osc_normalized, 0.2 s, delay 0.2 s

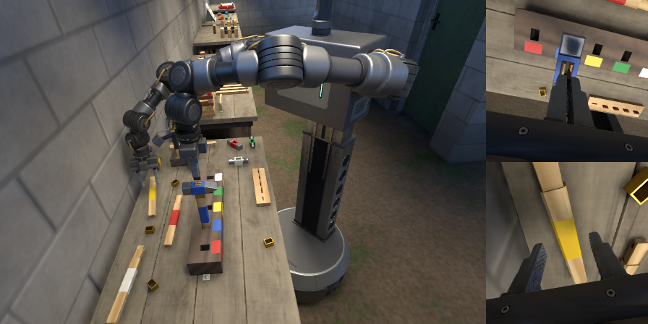R 589 -453 65, 13 23 -97, -87 49 0, 54. L 565 -66 321, 1 0 -100, -66 -75 0, 4. Base. Camera 878 505 818, -54 -60 -59, -72 69 -5

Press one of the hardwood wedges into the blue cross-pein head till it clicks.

[0.000, 0.000, 0.000, 0.000, 0.000, 0.000, 0.02, 0.000, 0.000, 0.000, 0.000, 0.000, 0.000, 0.99, 0.000, 0.000, 0.000]
